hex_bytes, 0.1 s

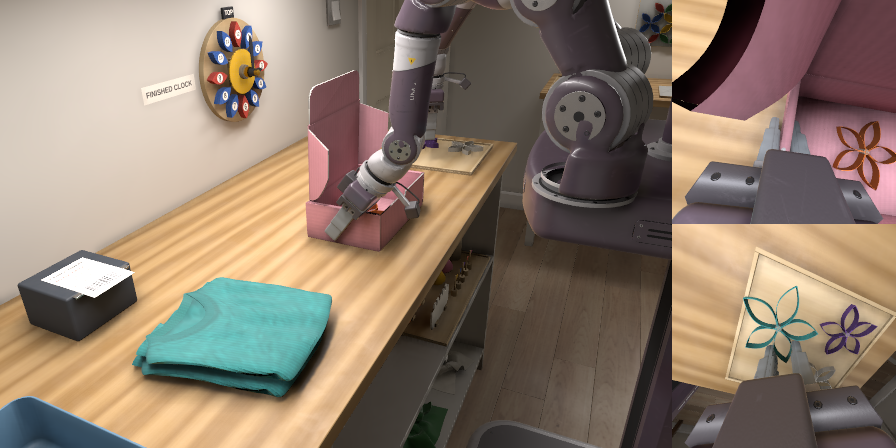R 232 419 1412, -1 100 1, -9 -1 100, 23. L -14 462 939, -54 82 22, 45 6 89, 15. Base. Camera 492, -1 43 90, 100 3 0

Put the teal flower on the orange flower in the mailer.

8166CF789800800800C38800800800800800800DD1800800800
